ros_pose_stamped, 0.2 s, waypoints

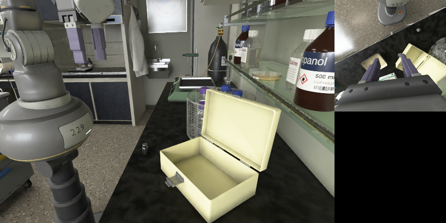R 351 -96 448, 0 0 -100, 5 100 0, 58. Camera 680 -485 489, -31 87 -37, 95 32 -4
pose: {position: {x: 0.3511, y: -0.0964, z: 0.4480}, orientation: {x: -0.023, y: -1.000, z: 0.001, w: 0.002}}
gripper: {position: 0.0580}

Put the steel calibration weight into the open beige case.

pose: {position: {x: 0.3593, y: -0.0529, z: 0.3967}, orientation: {x: -0.049, y: -0.999, z: 0.001, w: 0.002}}
